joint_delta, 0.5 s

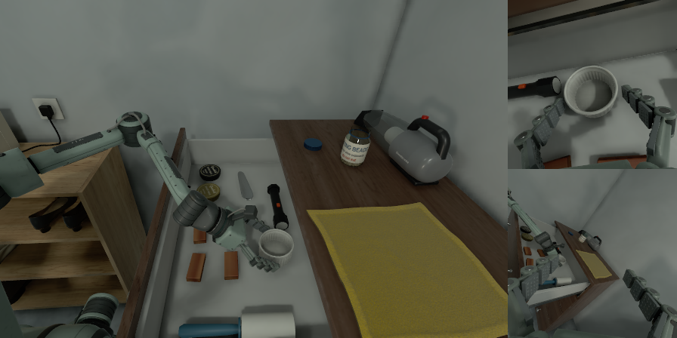R joints 46 48 21 131 -86 80 -15, 451 -216 375, 70 71 -7, 66 -61 44, 116. L joints 94 45 -99 106 -137 67 78, 705 172 28, 75 5 -66, 6 -100 0, 105. Torso joints 151. Camera 605 -241 582, 9 80 -59, 100 -9 4

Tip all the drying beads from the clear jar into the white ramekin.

R496498502502499500499500 L541536517592523563519511 T502
